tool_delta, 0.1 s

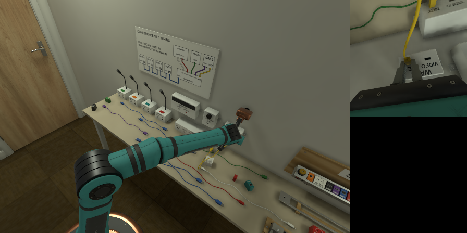R 373 701 650, 44 69 57, -79 0 61, 15. Base. Camera 880, 3 65 76, 100 -5 0

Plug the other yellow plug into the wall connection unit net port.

R500501501500499500515 B500500500
